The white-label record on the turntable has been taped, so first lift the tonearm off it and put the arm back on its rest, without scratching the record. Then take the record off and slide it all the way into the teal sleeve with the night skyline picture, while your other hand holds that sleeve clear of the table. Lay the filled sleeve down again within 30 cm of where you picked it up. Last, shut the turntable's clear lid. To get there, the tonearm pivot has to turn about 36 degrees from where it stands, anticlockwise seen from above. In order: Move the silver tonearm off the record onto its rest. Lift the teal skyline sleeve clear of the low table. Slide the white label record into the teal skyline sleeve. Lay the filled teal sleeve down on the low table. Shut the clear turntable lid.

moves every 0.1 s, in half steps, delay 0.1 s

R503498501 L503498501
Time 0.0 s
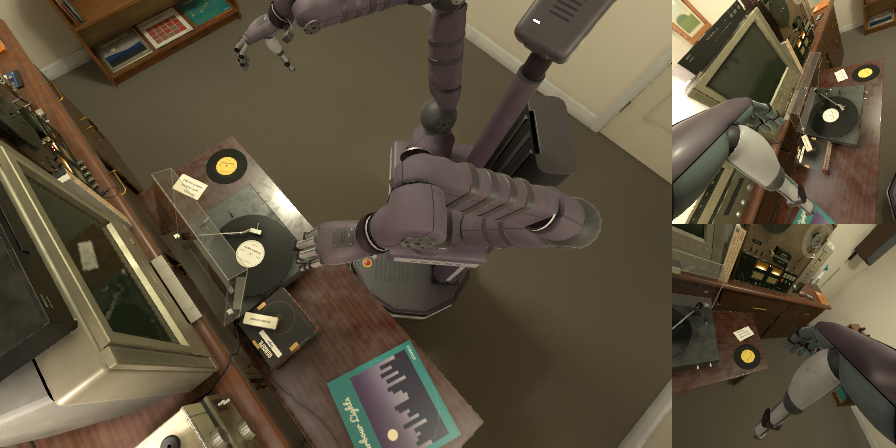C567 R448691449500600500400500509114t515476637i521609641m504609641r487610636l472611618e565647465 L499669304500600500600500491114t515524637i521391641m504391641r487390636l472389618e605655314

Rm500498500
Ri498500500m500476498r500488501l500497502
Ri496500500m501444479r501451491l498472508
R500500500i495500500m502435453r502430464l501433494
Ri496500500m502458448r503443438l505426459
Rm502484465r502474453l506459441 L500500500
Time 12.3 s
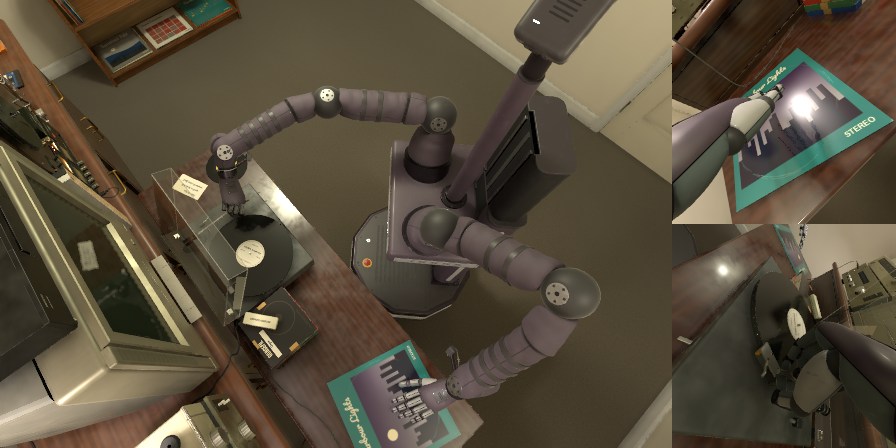C567 R402795387468593480552500414000t517534621i518546623m507536572r492533563l478533557e489726446 L568812240508600504590491542032t561382582i527341610m504329616r482338611l458364596e612676286

R502520504t501510496i502490494
R503516501t502516493i503485490m500500498r499501498l500501498
Rm500500496r499501497l500501497
R501502502r500501497
Rm500501497r500501497l500501497
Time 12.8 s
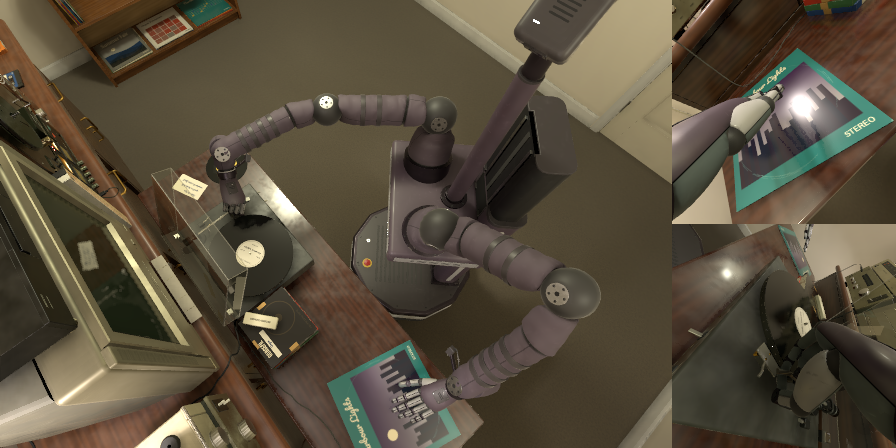C567 R401799387469593480553500415000t517535621i518545622m507536570r491534561l478534555e488729443 L568812240508600504590491542032t561382582i527341610m504329616r482338611l458364596e612676286

Rm500501497r500501498
Rr500502498l499501498
Ri503486491r500501499
Rt501508496i502494495m500500502r500499502l500499502
Rt499495500i499508499m499499505r500498506l501498505
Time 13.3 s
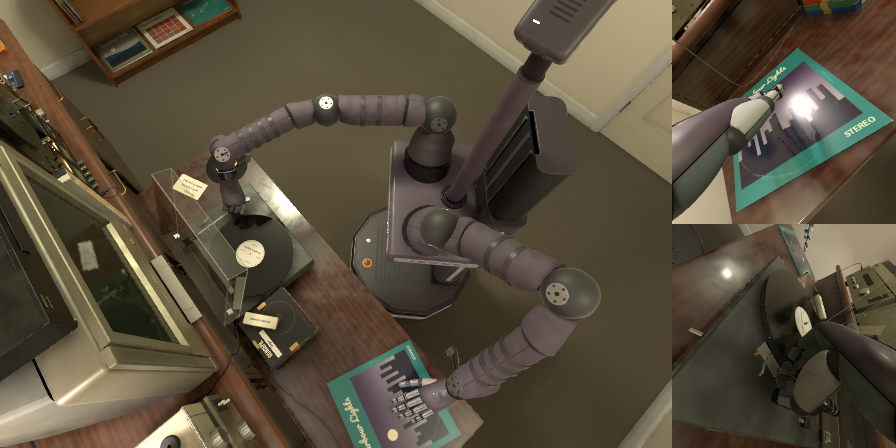C567 R401799387468593480553500415000t517535621i518545622m507537566r491536558l477535552e488729443 L568812240508600504590491542032t561382582i527341610m504329616r482338611l458364596e612676286

Rt498486501i497518501m499498511r500497511l501497509
Rm499500509r500497509l500498508
Rt499490502i498511501m500500507
Rt499496500m500500504
Rt500498499
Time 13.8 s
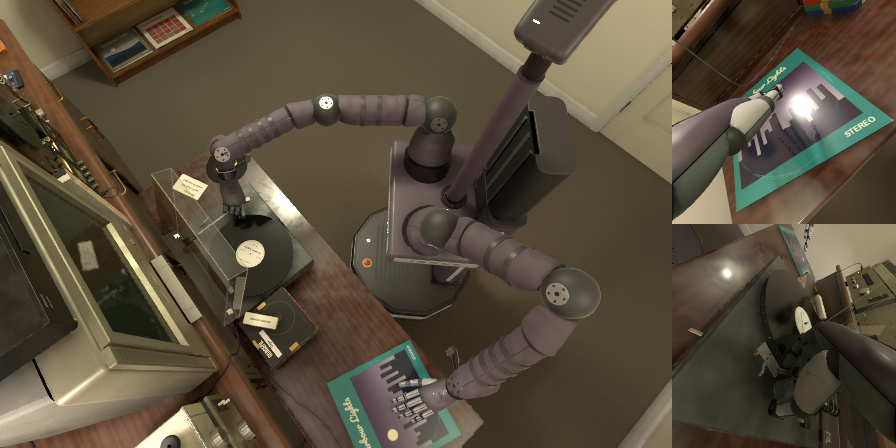C567 R401799387468593480553500415013t516522622i516563623m506536578r491532569l478532562e488729443 L568812240508600504590491542032t561382582i527341610m504329616r482338611l458364596e612676286

Rt500499499
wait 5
R503496501
R503484503
R507466506
R509442509
R512428508
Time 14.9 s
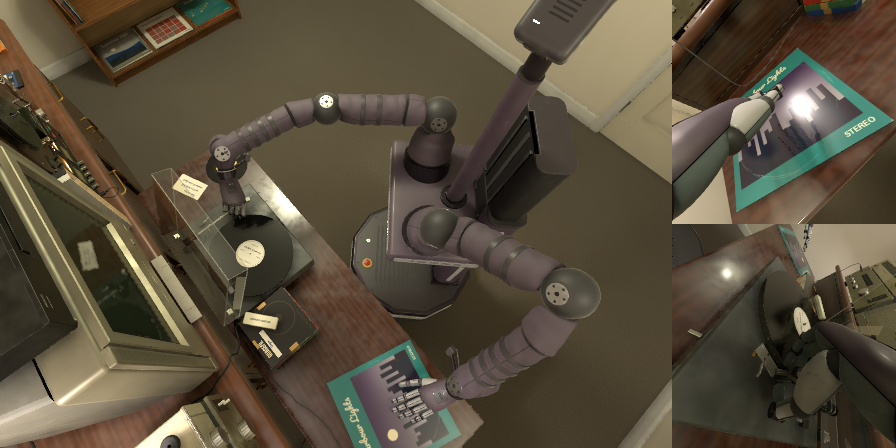C567 R401797388468593480553500415016t515520622i516565623m506535580r491532570l477532562e489728444 L568812240508600504590491542032t561382582i527341610m504329616r482338611l458364596e612676286

R512428508
R510440507
R507464506
R504482505
hold
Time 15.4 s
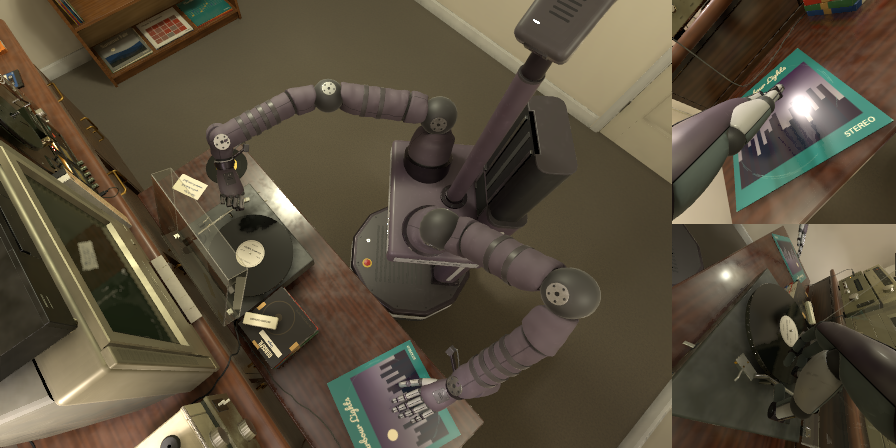C567 R403785389468593480553500415016t515520622i516565623m506535580r491532570l477532562e490720450 L568812240508600504590491542032t561382582i527341610m504329616r482338611l458364596e612676286

hold
hold
L501516502
L501534502
L501550502
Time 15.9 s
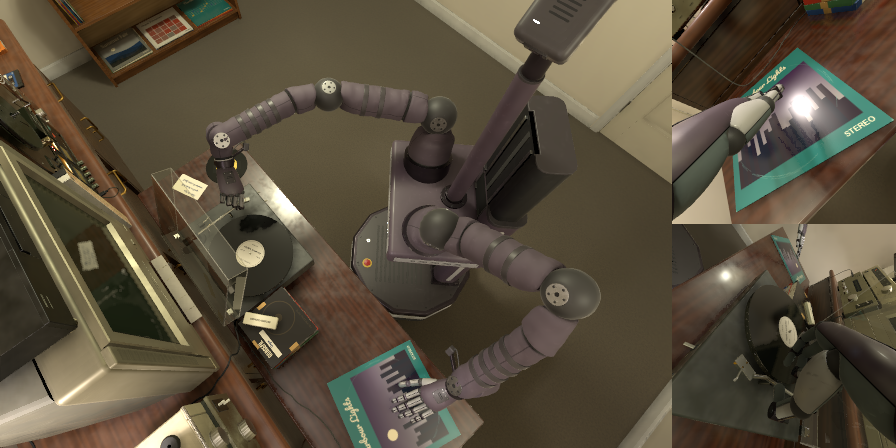C567 R403784389469593480553500415016t515520622i516565623m506535580r491532570l477532562e490719450 L568814240508600504590491542032t561382582i527341610m504329616r482338611l458364596e612677286

L501554502
L501550502
L502542504
L504528505
L513518510
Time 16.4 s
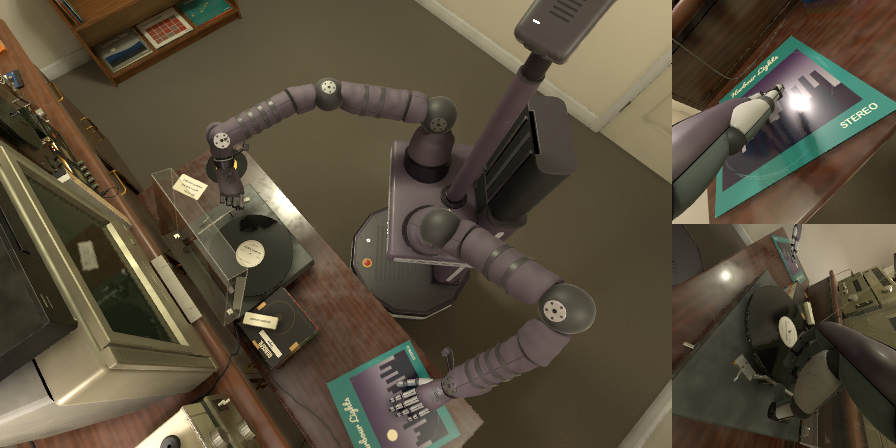C567 R403784389468593480553500415016t515520622i516565623m506535580r491532570l477532562e490719450 L568824240507600504590492542033t561382582i527341610m504326612r482338611l458364596e613685280

L528512523r500499498
R502498499 L542508536m501505506r500499498
L554504548503500497500r500501500
L560502552r500503503
L562502551m501508510
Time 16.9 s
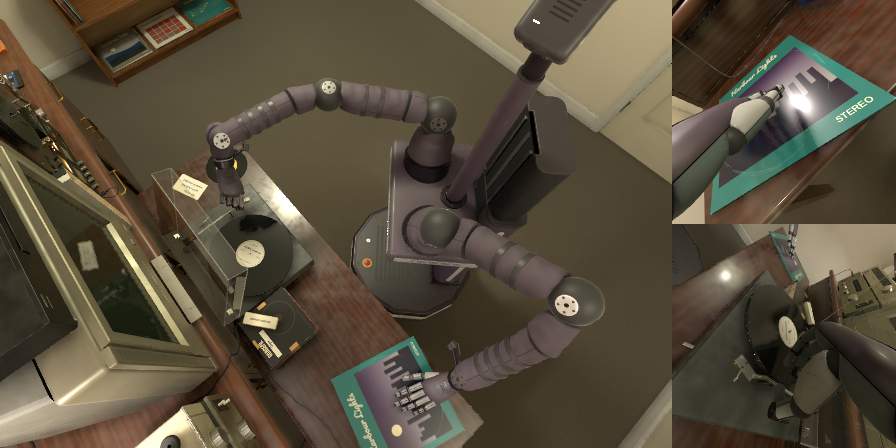C567 R403784389469593480553500415016t515520622i516565623m506535580r491532570l477532562e490719450 L574825245506600502590494542035t561382582i527340609m504323609r482337608l458364596e621687284

L560502552i500501502m501509510r500502503
L560502552m502510511r500502503
L560504552i500502502m502510512r500503503
L562504551m502509511
L560504552m502510511r500502503
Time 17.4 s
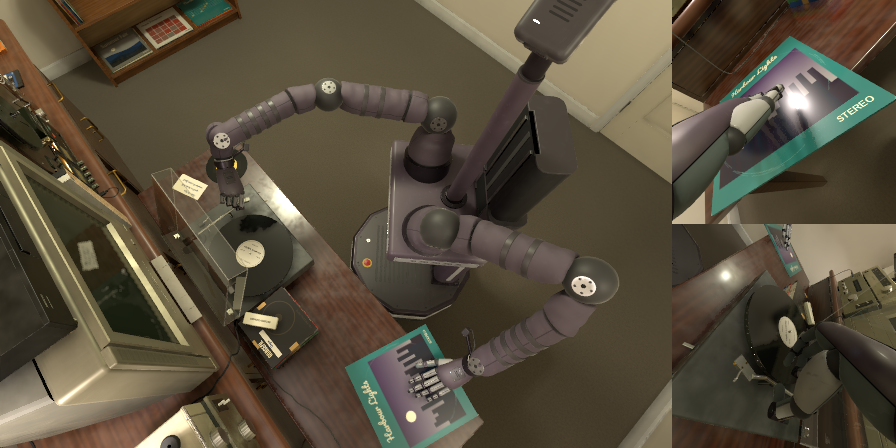C567 R403784389469593480553500415016t515520622i516565623m506535580r491532570l477532562e490719450 L585825254505600502590495542034t561382582i527341610m504325610r482339610l458364596e630687295

L560502552m502512513r500503504e513486534
L557500549m502512513r500502503
L545490537
R501498502 L528478525i500499500m501511513r500501501
L514454511i500499499m501512513
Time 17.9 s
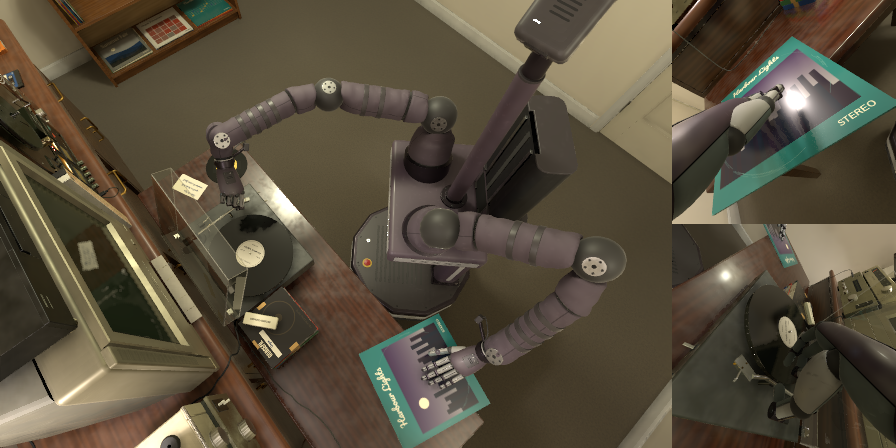C567 R403784389468593480553500415016t515520622i516565623m506535580r491532570l477532562e490719450 L596824263505600502590495543032t561382582i527342611m505328614r482340613l458364596e637687306

L507436506m501511511r500499498
L503424503i500498497r500498498
L502426504i500497496m499494494
L501444502m499490490
L501464502m499491491
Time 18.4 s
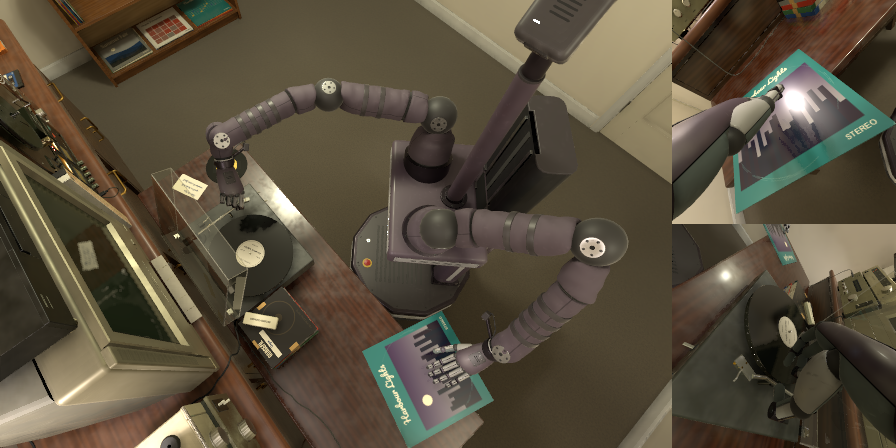C567 R403784389468593480553500415016t515520622i516565623m506535580r491532570l477532562e490719450 L597811264508600503590492542028t561382582i527343613m505336623r482339611l458364596e632676312

hold
hold
hold
L503498501i501497496
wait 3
Lt501500500i500499498
Lt513509505i499506506m500503503
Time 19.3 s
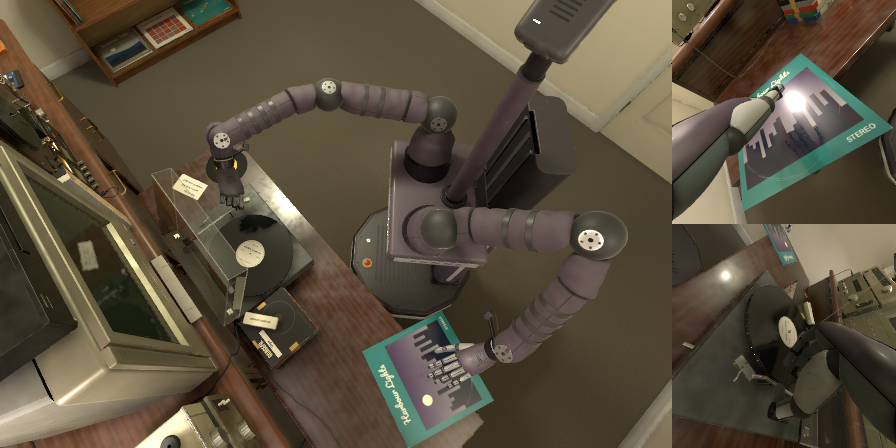C567 R403784389468593480553500415016t515520622i516565623m506535580r491532570l477532562e490719450 L597808264508600504590492542030t561382582i527343614m505329616r482339611l458364596e630672315

Lt528539524i497516514m499517514r501505505l501502502
Lt517576544i496532519m499535521r503523517l505506508
Lt474604551i496535516m500548518r504537520l509514515
Lt429602530i497526509m500541509r504537515l510518516
Lr503523508l508517513
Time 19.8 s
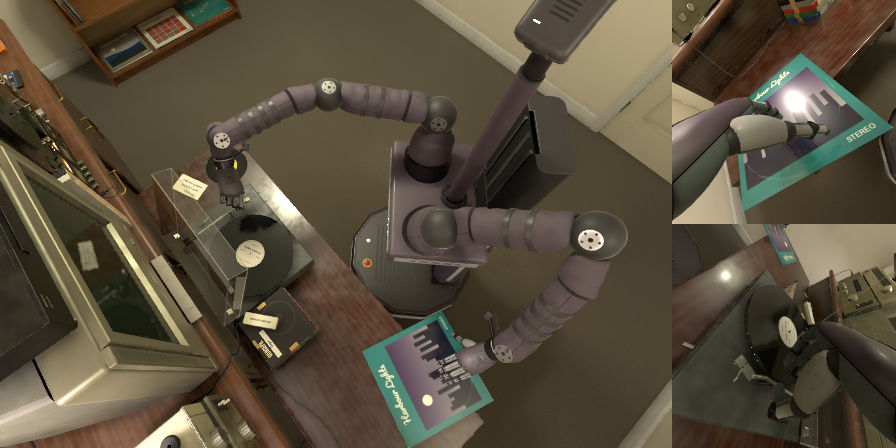C567 R403784389468593480553500415016t515520622i516565623m506535580r491532570l477532562e490719450 L597808264508600504590492542082t567478637i522384639m504376640r485371631l466374608e630672315

Lt472528496r501513503
Lt490509497i500501500l502505503
Lr500503500
hold
Ri500501501
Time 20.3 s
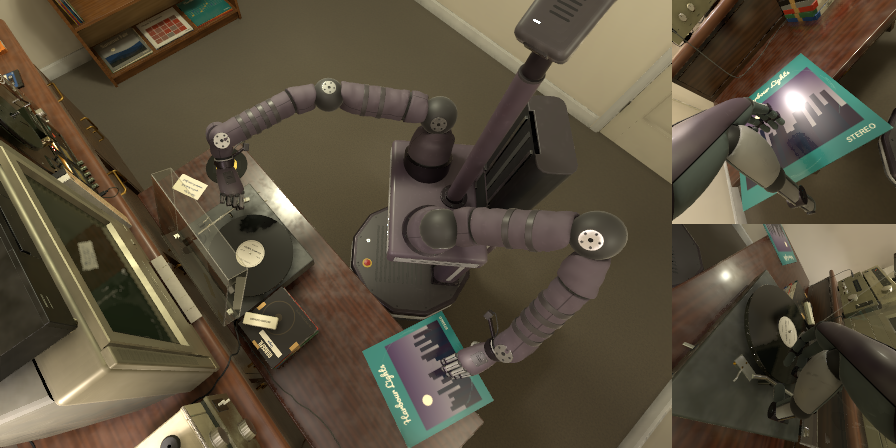C567 R403784389468593480553500415016t515520622i516565623m506535580r491532570l477532562e490719450 L597808264508600504590492542114t516524637i521391641m504390641r487389636l472388618e630672315

Rt501495507i499508507m500500509r500500504l500499501
Rt501481516i501524515m499511533r500500522l500496513
Rt501466516i502532515m498539553r497527555l497505543
Rt502463506i504533508m499561545r496566559l493543559
Rt499477499i503516502m499558523r497569537l494579538
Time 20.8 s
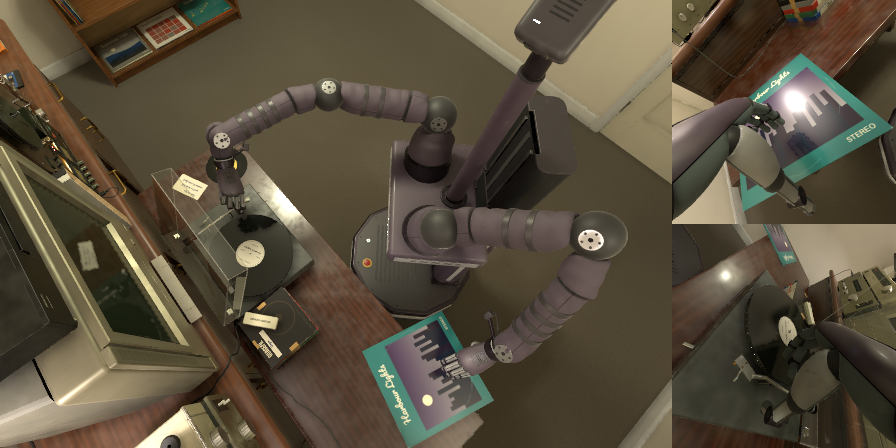C567 R403784389468593480553500415071t517492640i517596640m505560629r489544616l475531597e490719450 L597808264508600504590492542114t515525637i521391641m504390641r487390636l472388618e630672315

Ri503509500r500547508l498563511
Rm500515500r500520499l501534493
Rt499499500l501511495
Rl500507497
hold
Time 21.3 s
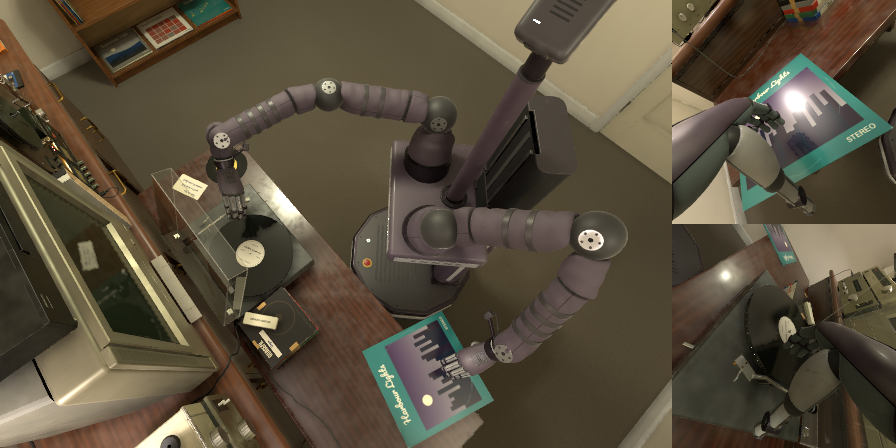C567 R403784389468593480553500415114t515475637i521609640m504609640r487609636l472609619e490719450 L597808264508600504590492542114t515525637i521391641m504390641r487390636l472388618e630672315

Rt500513502i500491500m500491500r500492500l501490502 L504494500500498500500t500487503i500508500m500509500r500509500l501512503
R501496497501504502500t500511502i500487500m500488500r500488500l501488502e502498510 L513480501504490498500t500482503i500512500m500512500r500512500l501518503
R500492491500508504500t500516501i501488500m500488500r500489499l500488501e501492517 L527462501507482495500t500484501i500511500m500512500r500512500l500515501
R498488481500514504500t500513500i501487500m500488500r500489500l500489500e506486519 L544440500512472492500t500490500i500511500m500512500r500512500l500511500
R498486475499518507500t500513500i500487500m500488500r500488500l500488500 L555424502516464491500t499491500i500511500m500512500r500512500l500511500
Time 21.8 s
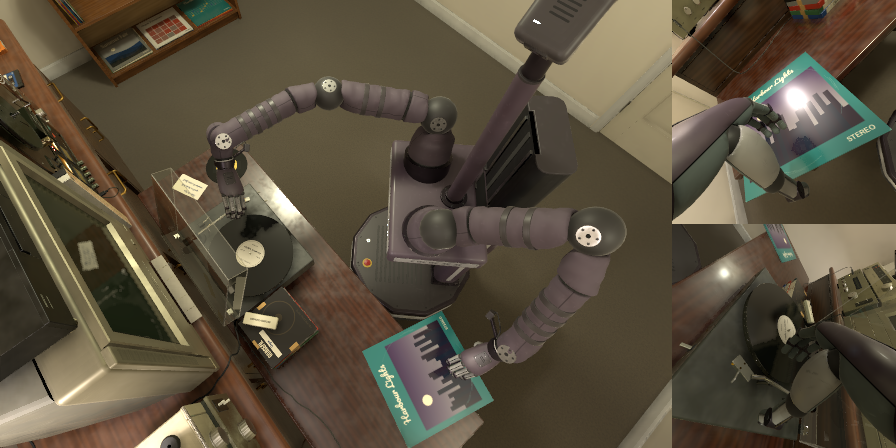C567 R403784388467592481551501414089t515492640i521595640m504596640r487597636l472596621e490719451 L599805264509599506587489547087t516506640i521404641m504404641r487403636l473407621e628670316

R497484469499520507500t500512500i500488500m500488500r500488500l500489500 L564416500517458490500t499488500i500511500m500512500r500512500l500512500
R496484467500522509500t500511500i500488500m500488500r500488500l500489500 L563414498517456490500t500489500i500511500m500512500r500512500l500511500
R500484465498524510500t500510500i500488500m500488500r500488500l500489500 L555418500518456492500t500491500i500512500m500512500r500512500l500504500e408442504
R502486464495524509500t500507500i500489500m500488500r500488500l500490500 L543422498518458492500t500496500i500507500m500506500r500506500l500499500e405448494
R505490467493524510500i500495500m500495500r500495500l500495500 L530428500519458494500t500497499i500503499m500501499r500503500l500501500
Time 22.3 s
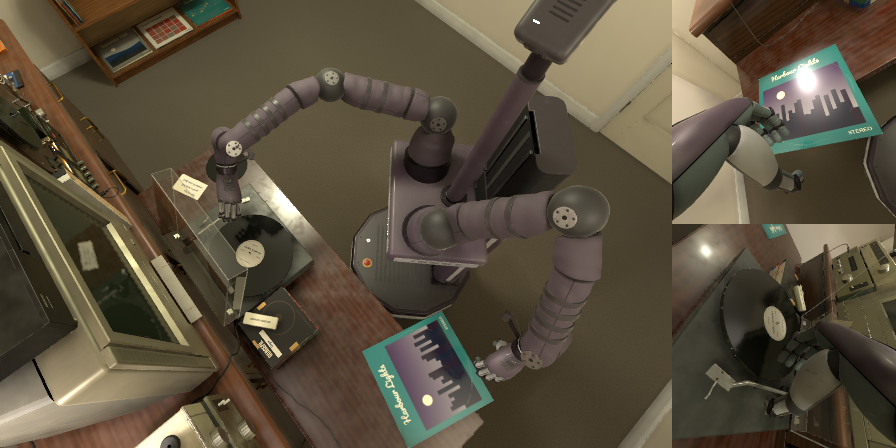C567 R402781382459590486537503407050t515510640i521574640m504575640r487577636l473577621e491713454 L611788265511597522569476569053t515491640i521423641m504424641r487423636l473422621e612656321

R508494468492524508500t500499500i499500500m499500500r500495500l500498500 L520432500519456494500t500502500i500505500m500503500r500503500l500504500
R510496469490524507500t500501499i500496499m500498499 L515436500520456496500t500501500m500504500l500504500
R515498469490522507500t500501500i500498500m500498500r500498500 L509440500518456496500t500498500
R516500473487522506500t500499500i500501500m500500501 L504450498519456498500t501491499i500504499m500502499r500501500
R520502476485522506500t501509500i500496500m500498500 L498460496520456500500t500501500i501500500m500501500
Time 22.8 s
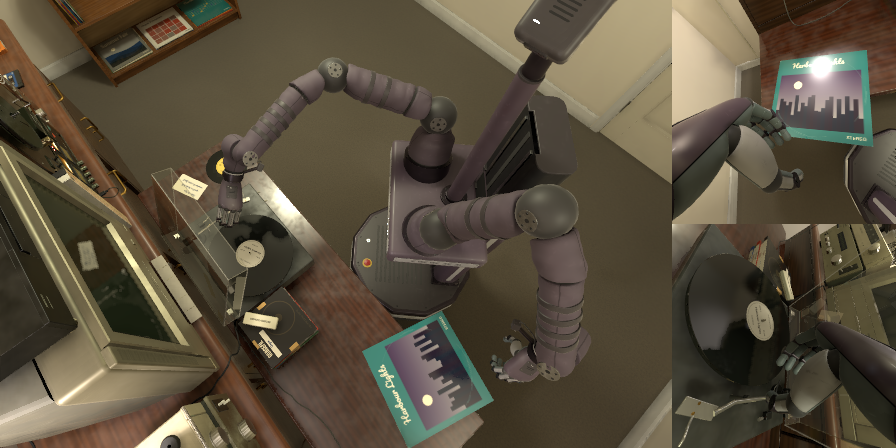C567 R403780375453587489520498402042t515513639i521569640m504570640r487570636l473573621e494706456 L615774265506593537543464583046t515489640i521429641m504428640r487427636l473425621e592649317

R523506479484520503500t500502500i500499500m500499500 L491472495521458502500t500501500i500499500
R527506482482520504500i500500501 L489480494521458502500i500498500m500499500
R530508484481518502500 L486486493521458504500
R532508488481518502500i500501500 L486490493519456504500
R534508492480518500500 L484498494520458506500
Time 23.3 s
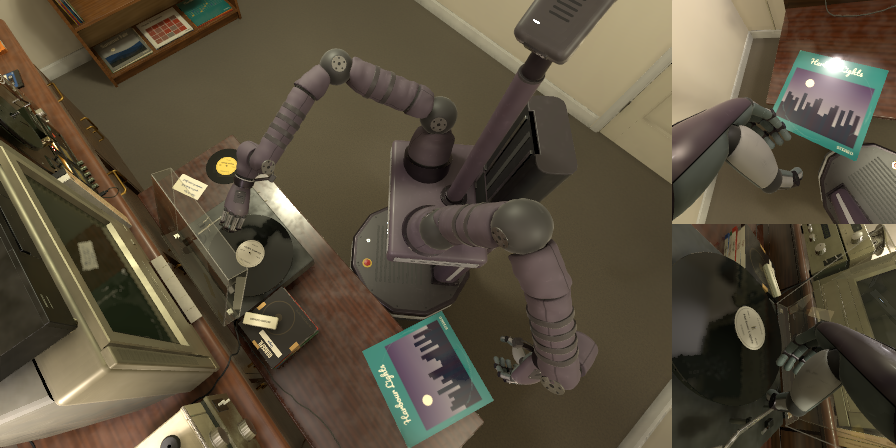C567 R408781370449585486506487401040t515515639i521569641m504569640r487570636l473573621e496699457 L612768264491586550517451586045t515488639i521428640m504428640r487427636l473425621e580648310

R536508493479516498500 L486508493520458506500
R538506496479516496500 L485520491521458508500
R539504500479514496500 L485530491520458511500
R541504504479514496500 L485534491520458511500
R540504506479514496500 L486536493520458511500
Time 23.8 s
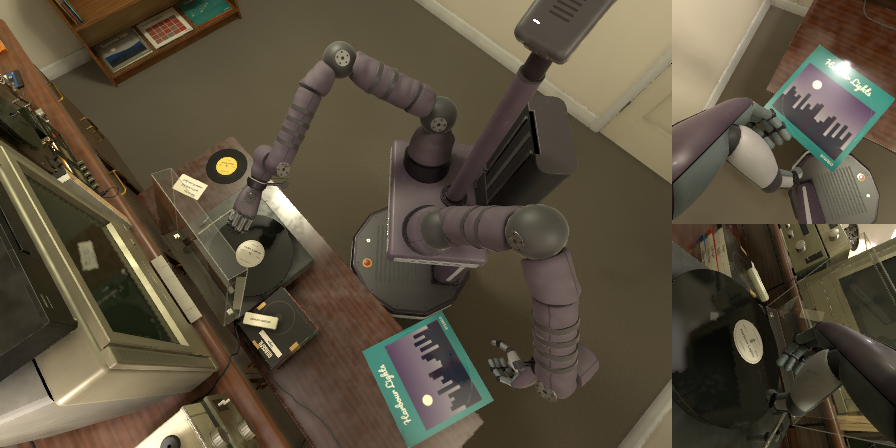C567 R415783368448583479494472404040t515515639i521569641m504569640r487570636l473573621e499694459 L607771263470577557495439579045t515488639i521428640m504428640r487427636l473425621e587650308

R540504506477514497500 L489538494520458511500
R541504508476514495500 L494542496519460513500
R542502512476512495500 L497548497520460515500
R546502515477512493500 L500552500518460516500
R545502517477510493500 L500554500518460516500
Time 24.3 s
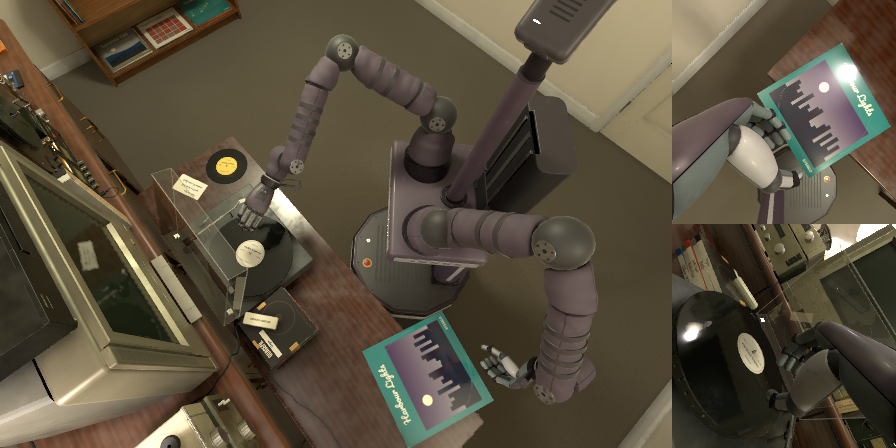C567 R423784369448581471483457411040t515515639i521569641m504569640r487570636l473573621e501694466 L604779261446564555480427565045t515488639i521428640m504428640r487427636l473425621e601657305

R545504517477510493500 L501554502518460516500
R544504520477510493500 L501554502518460516500
R545504517477510493500 L502552505518460516500
R543502518475510493500 L508544508517460519500
R544502520474510492500 L514536511517460519500
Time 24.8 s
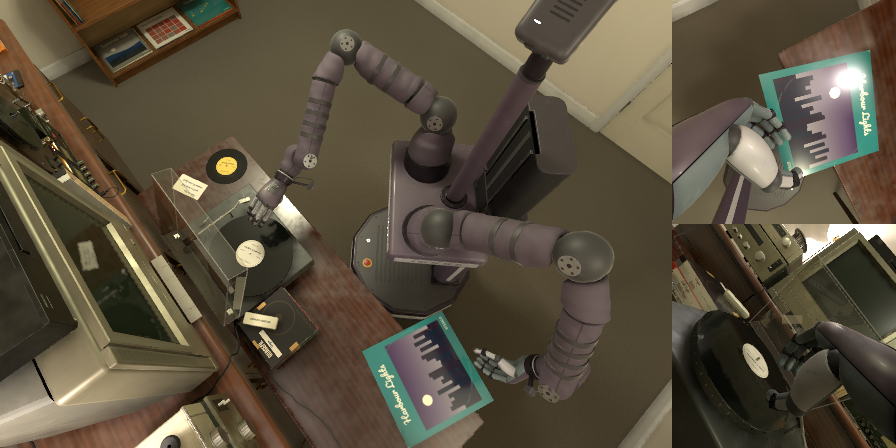C567 R433784372450578462474445421040t515515639i521569641m504569640r487570636l473573621e503699476 L603790261425549544473416547045t515488639i521428640m504428640r487427636l473425621e616667302

R540498522474510492500 L517530514516460521500
R538496522476510491500 L520526515515460520500
R538496521477510493500 L520526515514460522500
R538496521477510493500 L521526517513460520500
R537496523476510491500 L521528517514460522500e546542519
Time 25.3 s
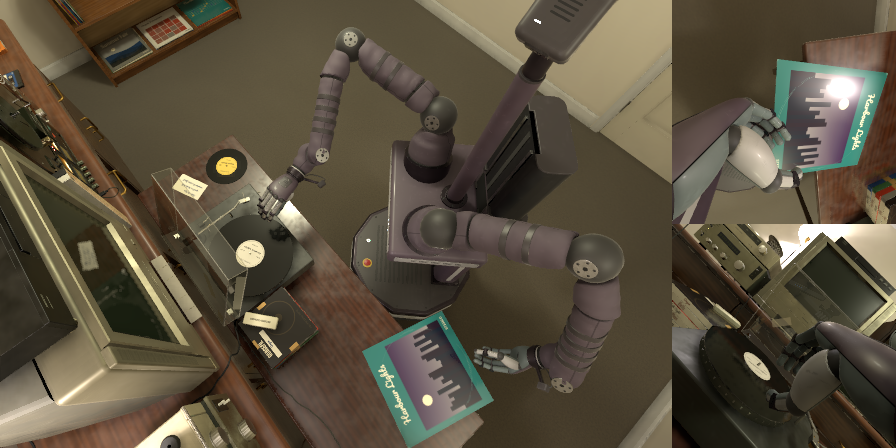C567 R441784376451573452465434434040t515515639i521569641m504569640r487570636l473573621e507706487 L605795262408532524475408529045t515488639i521428640m504428640r487427636l473425621e627676304

R534496522477508493500 L521532517514460522500
R530502517479508492500 L519542518512460523500
R524508514482506495500 L517550519511460524500
R514514507488504497500 L515560520511460524500
R505524502492502497500 L515564520509460525500e565584548
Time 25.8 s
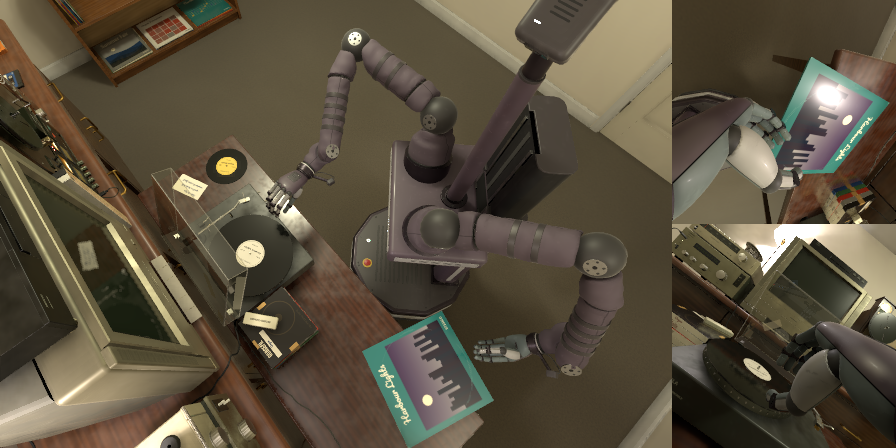C567 R447784379452568445458427447040t515515639i521569641m504569640r487570636l473573621e512714496 L609803265401515498485402514045t515488639i521428640m504428640r487427636l473425621e638687309

R498530496 L514568518509460525500e564590559
R493534494 L514568518507462525500
R490532493 L514568518509460525500
R490528493 L512564517508462523500
R493522494 L509552516506468519500
